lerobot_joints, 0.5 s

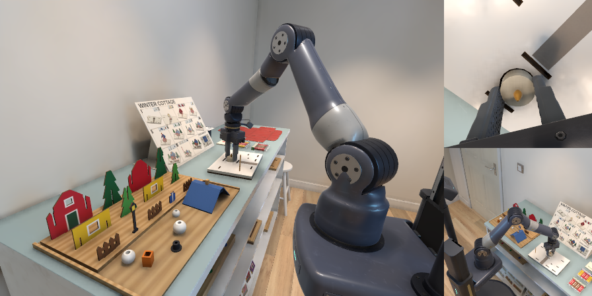R joints 43 46 74 0 59 -99, 438 -353 38, 0 0 -100, -83 56 0, 36. Torso joints 490. Base. Camera 244 523 356, 25 -92 -30, -96 -27 3
{"j1.pos": 43.1, "j2.pos": 46.2, "j3.pos": 74.4, "j4.pos": 0.1, "j5.pos": 59.3, "j6.pos": -99.4, "grip.pos": 32, "t1.pos": 490.2, "forward.pos": 0.0, "left.pos": 0.0, "turn_left.pos": 0.0}

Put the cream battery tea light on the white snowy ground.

{"j1.pos": 43.1, "j2.pos": 47.0, "j3.pos": 74.6, "j4.pos": 0.1, "j5.pos": 58.4, "j6.pos": -99.5, "grip.pos": 1, "t1.pos": 490.2, "forward.pos": 0.1, "left.pos": 0.2, "turn_left.pos": 0.0}
